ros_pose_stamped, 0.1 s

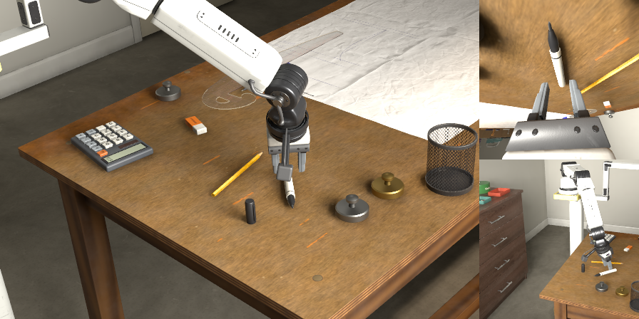R 581 367 47, -23 21 -95, -69 -72 0, 32. Camera 1405 -488 777, -64 57 -51, 70 71 -8
pose: {position: {x: 0.5810, y: 0.3668, z: 0.0474}, orientation: {x: -0.917, y: 0.367, z: 0.147, w: 0.058}}
gripper: {position: 0.0325}

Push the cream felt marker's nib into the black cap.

pose: {position: {x: 0.5922, y: 0.3567, z: 0.0484}, orientation: {x: -0.919, y: 0.362, z: 0.148, w: 0.057}}
